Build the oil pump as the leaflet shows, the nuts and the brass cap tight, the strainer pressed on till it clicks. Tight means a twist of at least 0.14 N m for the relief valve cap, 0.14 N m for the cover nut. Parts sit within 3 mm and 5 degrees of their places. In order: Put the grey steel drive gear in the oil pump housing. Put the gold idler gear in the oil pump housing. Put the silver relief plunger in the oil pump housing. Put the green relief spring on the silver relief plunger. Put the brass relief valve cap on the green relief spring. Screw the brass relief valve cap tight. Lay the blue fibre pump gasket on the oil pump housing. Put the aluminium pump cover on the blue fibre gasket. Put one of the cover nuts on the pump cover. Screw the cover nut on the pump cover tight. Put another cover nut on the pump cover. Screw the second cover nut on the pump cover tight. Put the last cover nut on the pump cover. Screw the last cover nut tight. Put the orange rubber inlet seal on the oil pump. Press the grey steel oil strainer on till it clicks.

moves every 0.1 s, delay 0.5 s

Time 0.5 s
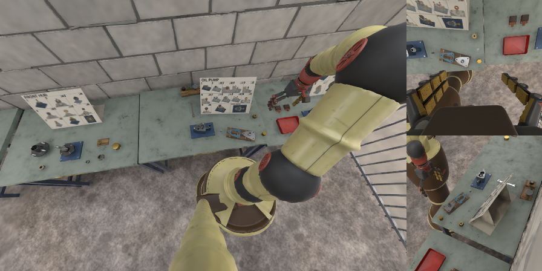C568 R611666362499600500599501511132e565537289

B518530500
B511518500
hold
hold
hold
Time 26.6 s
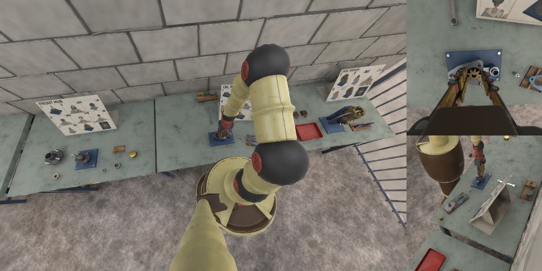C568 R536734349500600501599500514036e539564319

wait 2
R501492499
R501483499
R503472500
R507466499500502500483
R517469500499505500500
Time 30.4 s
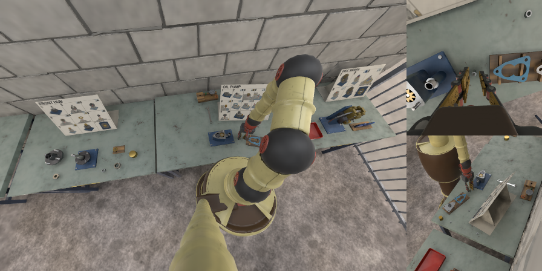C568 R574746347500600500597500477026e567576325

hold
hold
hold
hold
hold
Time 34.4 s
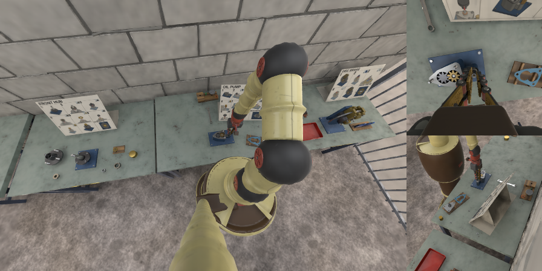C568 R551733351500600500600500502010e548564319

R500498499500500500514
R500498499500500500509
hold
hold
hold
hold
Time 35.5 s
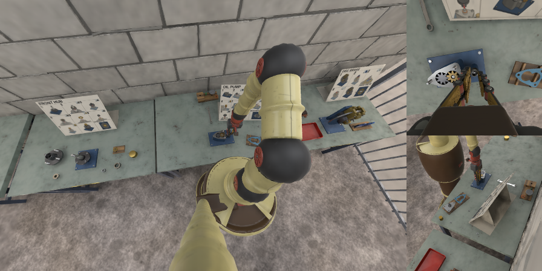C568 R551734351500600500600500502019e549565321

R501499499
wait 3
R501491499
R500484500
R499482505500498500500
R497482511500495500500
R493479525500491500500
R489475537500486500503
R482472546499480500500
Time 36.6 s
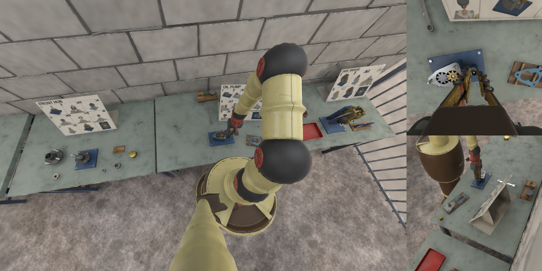C568 R551732351500600500600500502019e549564319

R476472550499475501500
R469475551500471501500
R465479549501468500500
R462484548501466500500
R460490548500465501500
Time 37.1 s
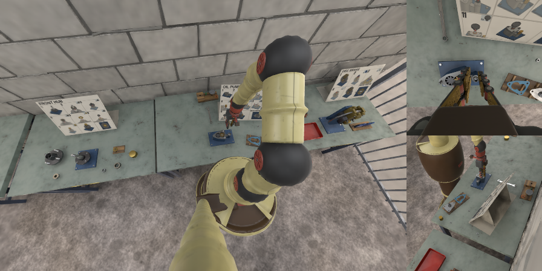C568 R547721364501600500598499519019e546558317

R459497548500464501500
R460503549501464501500
R462510549501465501500
R464516549501467501500
R470522549501469501500
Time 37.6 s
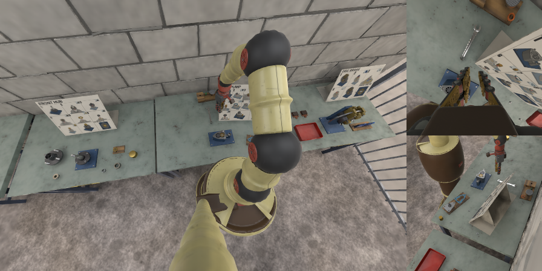C568 R529710391501600500571500570022e537559323

R476527550501472501500
R484530549501477501500
R489532546502482502500
R495532542502486502500
R500530538502490501500
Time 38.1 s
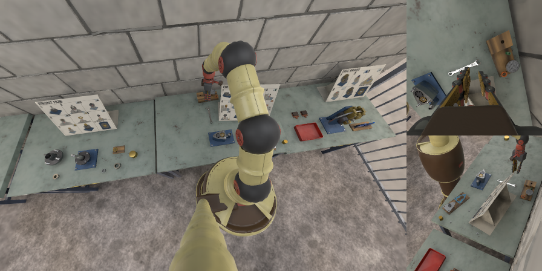C568 R508715418501600499513501599022e526575338

R503522529502494501500
R504514518502497501500
R504505508
R503501500502500500500
hold
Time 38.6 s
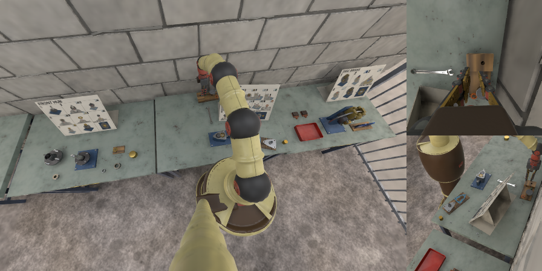C568 R501732443500600498476502597022e521605354

hold
hold
hold
R502498499
R503497499
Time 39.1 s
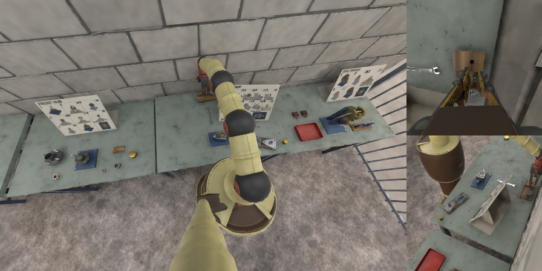C568 R501738450500600500471500596022e521619358

hold
hold
hold
R503499500
R507500501
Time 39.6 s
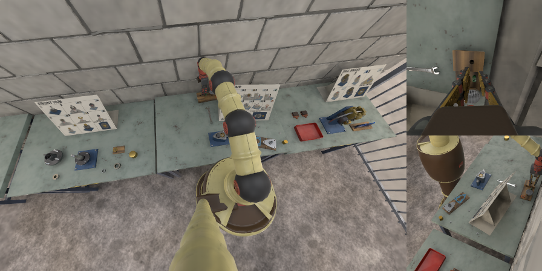C568 R501738451500600500471500596022e522619358

R513503502
R515505502
R512507501
R507506500
R503506499
R502505498
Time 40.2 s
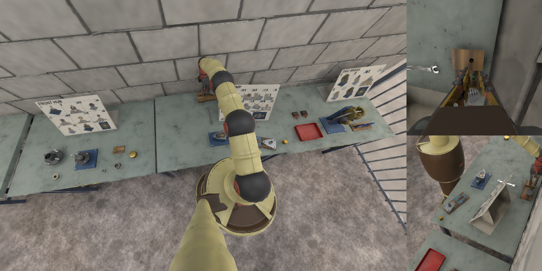C568 R503738451500600500471500596022e522620359

R502503498
hold
hold
R501497498500500500485
hold
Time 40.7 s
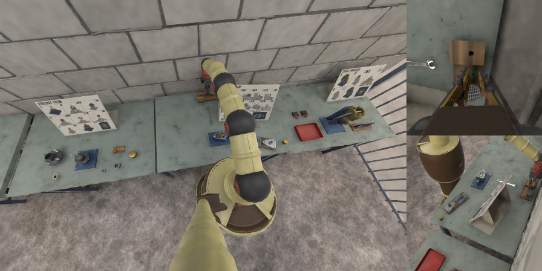C568 R507743452500600500471500596022e524624360

hold
hold
hold
hold
hold
hold
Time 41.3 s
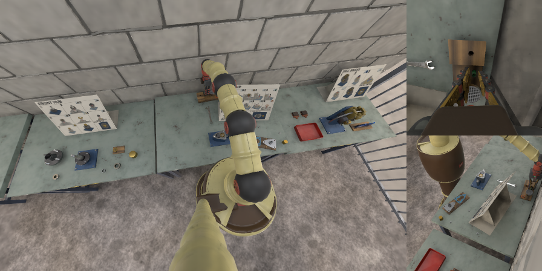C568 R508744452500600500471500596022e525625360

hold
hold
R501498497
hold
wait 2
R501491498
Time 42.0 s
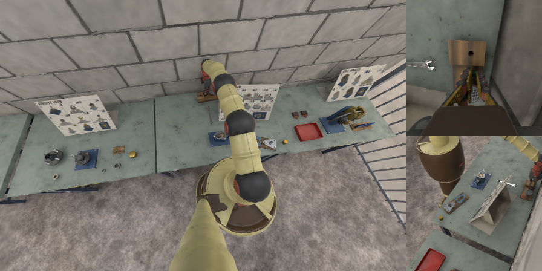C568 R508744452500600500471500596010e525625360

R501484498
R501477496
R502475490
R504470481
R507467470
R509464462
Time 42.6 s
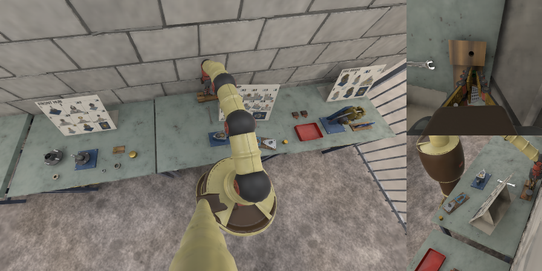C568 R508743452500600500471500596010e525624360

R511464456
R514466451
R516469447
R518474445498501500500
R519479443498502500500
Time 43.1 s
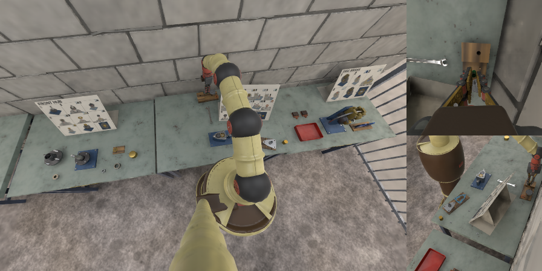C569 R509730444500600501471499596010e525605354

R521484442498502500500
R523489441499502500500
R525494441499503500500
R526499442498503500500
R527504443498504499500
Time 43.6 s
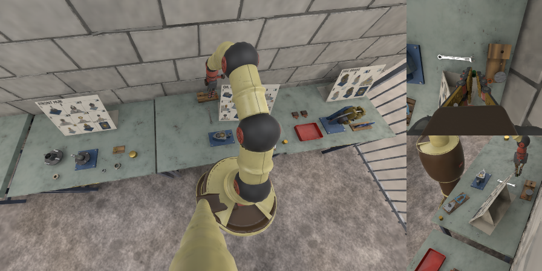C568 R515713419500600501472499596010e530575339

R528508444499504499500
R529512445499505500500
R531516447499507500500
R532520453499507500500
R531522459499508500500
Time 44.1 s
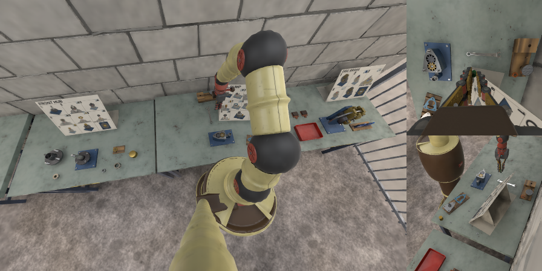C568 R527709388499600501477499597010e536558321

R526521470499507499500
R520517481500505499500
R511513491500503499500
R504511496
R501506498
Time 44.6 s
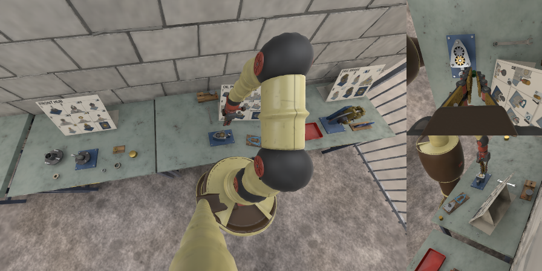C568 R542717360499600501487499599010e543555313

hold
hold
hold
hold
R500499500
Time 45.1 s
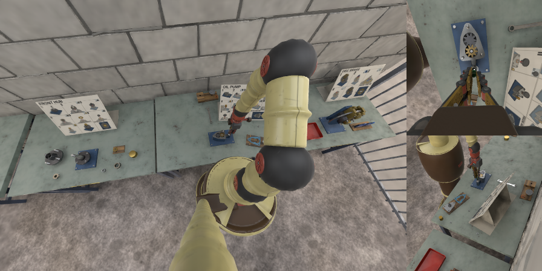C568 R551727351500600500496500600010e548559315

R500500501
hold
hold
hold
R500499499
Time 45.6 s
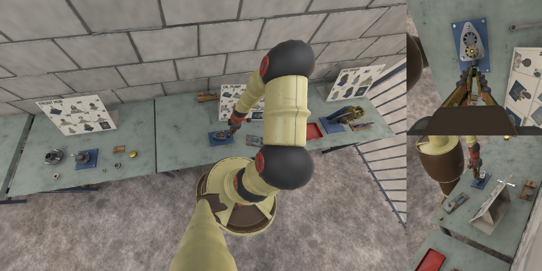C568 R551727351500600500496500600010e548560316

R500501499
R500503500
R500504500
R500504499
R500504498
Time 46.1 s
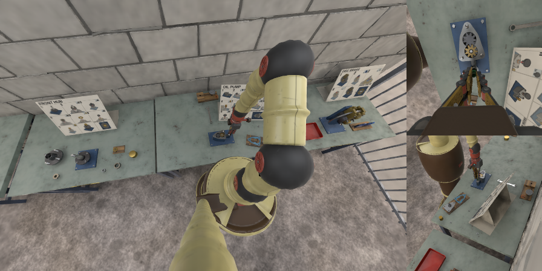C568 R551728351500600500496500600010e548560316

R500498499
hold
hold
hold
hold
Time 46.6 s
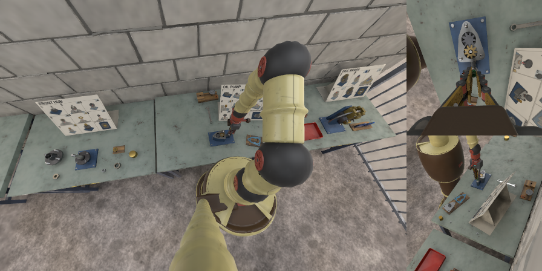C568 R550730351500600500496500600010e548562318

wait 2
R501501498
R500503498
R500504499
R500503500
R500503500
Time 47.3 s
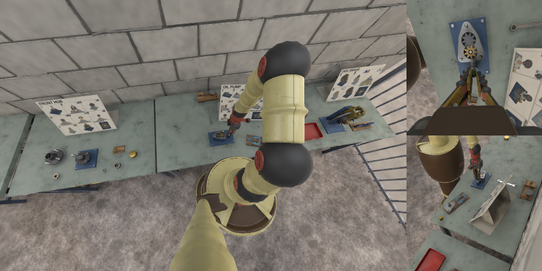C568 R550730351500600500496500600010e548562317

R500503499
R500502499
hold
hold
R500499499500501500509
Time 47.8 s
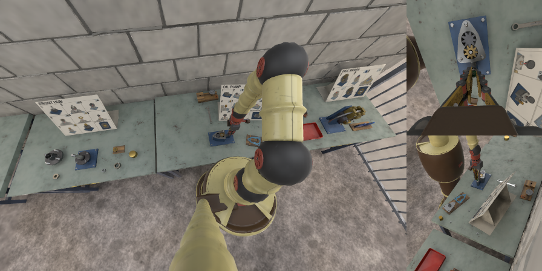C568 R550732351500600500496500600010e548563319

hold
hold
hold
hold
hold
hold
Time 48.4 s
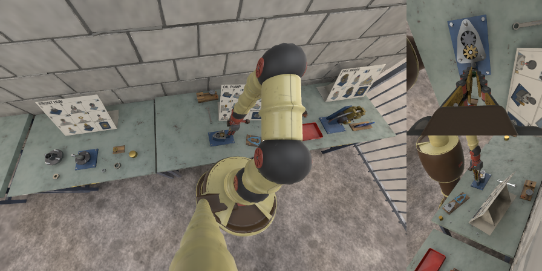C568 R550733351501600500496500600010e548564320

hold
R501492499
R502486499
R507481499501502501500
R515480498500505501523
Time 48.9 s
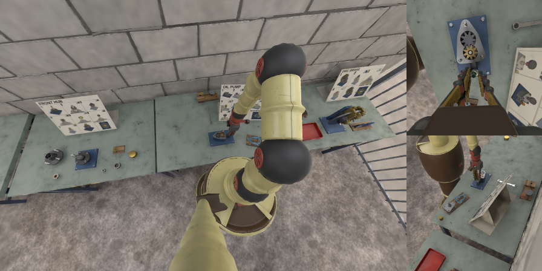C568 R550733351501600500496500600019e548564320

R531482496500511500500
R547485496500515500500
R557490495499518500500
R562495495499520499500
R564499494499520499500
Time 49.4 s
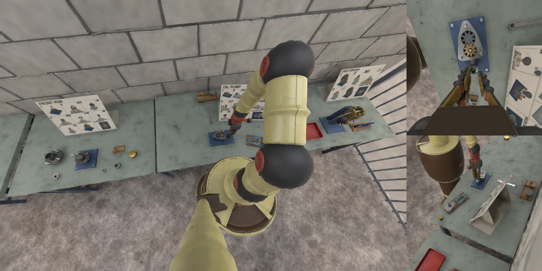C568 R552727351500600501499499600019e549560316

R564501494500519499500
R563504494500518499500
R563506494500517498500
R562508494499516498500
R562509494499515499500
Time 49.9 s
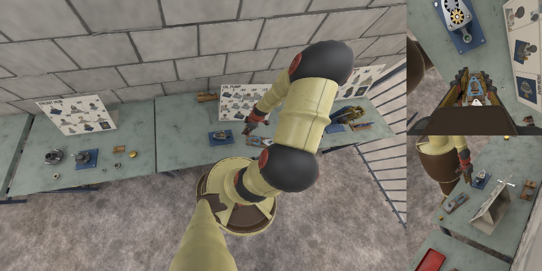C568 R579722349499600500529500596033e563557311

R562511494500515499500
R561513494500514498500
R560516494500513498500
R558517494500512498500
R551519495500510498500
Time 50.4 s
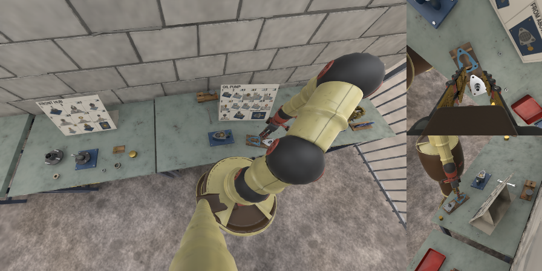C568 R613726346499600500558501582042e583562309

R541519496500508499500
R528516497500505499500
R516511498500503498500
R506504498
hold
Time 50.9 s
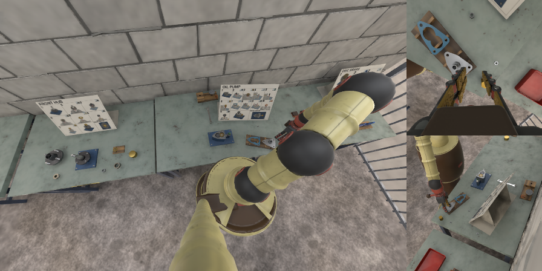C568 R645734343499600500576501565042e603574307

hold
hold
hold
hold
hold
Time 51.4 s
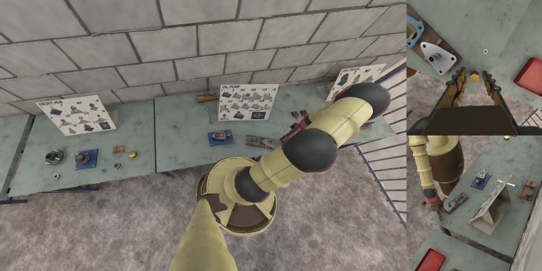C568 R656741342500600500580500560042e611583307

R498498499
hold
hold
hold
R501500497500499500500
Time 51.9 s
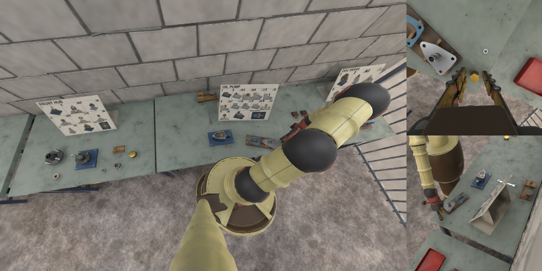C568 R656741342500600500580500560042e611583307

R504501494
R506504491500498500500
R507506490500497500500
R505510493
R502511497
R499511499
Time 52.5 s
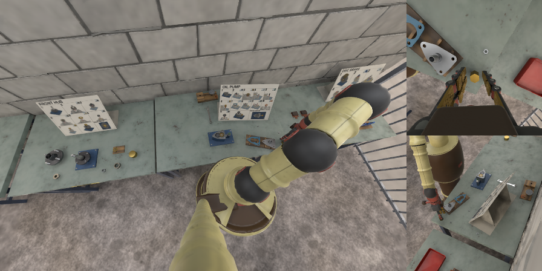C568 R656741341500600500580500560042e612583307

R498507499
R499502499
hold
R499499499500500500477
R499499499
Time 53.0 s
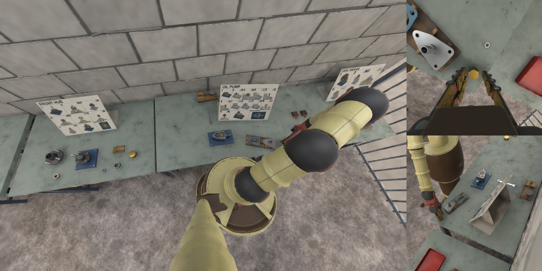C568 R659746338500600500578500563042e615587307

hold
hold
hold
hold
hold
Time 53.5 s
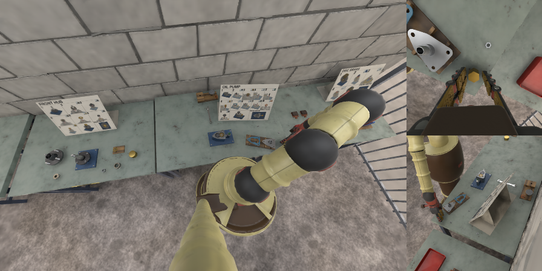C568 R659749338500600500578500563042e616589307

hold
hold
hold
hold
hold
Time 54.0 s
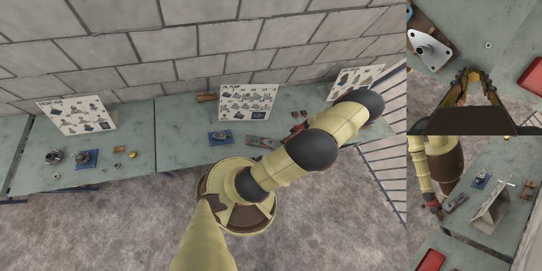C568 R659749338500600500578500563029e616589307

R499497498
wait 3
R499492499
R497484499500498500500
R491473500500493500500
R482466501500488500500
R468462503500482500500
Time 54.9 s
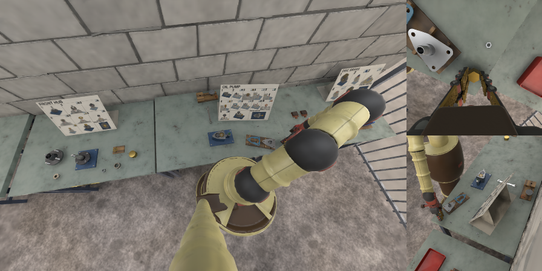C568 R659749338500600500578500563028e616589307

R455463504500477500500
R447467504500475501500
R443471505500473501500
R441477506500472501500
R440480506500472501500
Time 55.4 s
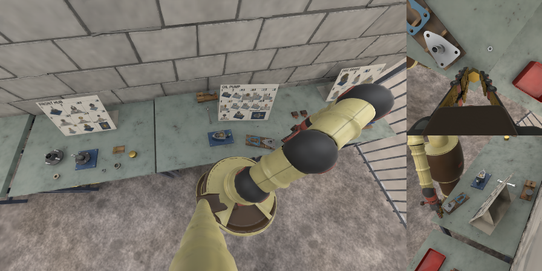C568 R655739338500600500572500570028e610580305

R439483505500471502500
R438485505500469502500
R437488505500468501500
R437490506500468501500
R436492506500467501500
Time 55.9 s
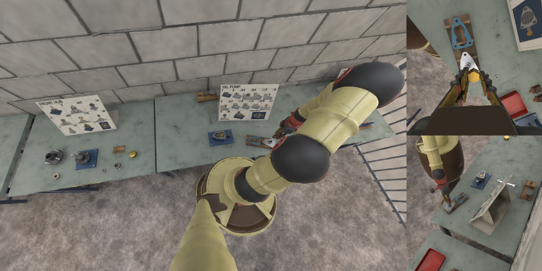C568 R628723342501600500532499595028e591563304

R436494506500466501500
R436497506500464502500
R437500505500463502500
R441504505500463502500
R446509505500464502500
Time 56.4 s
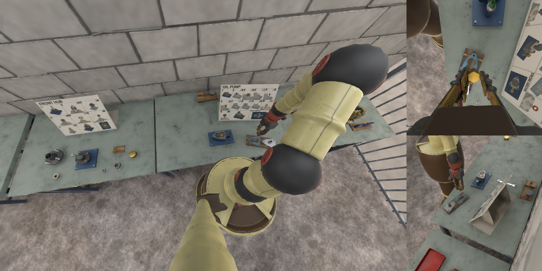C568 R595716346501600500475500597028e571554304

R460514504500470502500
R476517502500478502500
R490517500501488501500
R498514500501496501500
R501507499
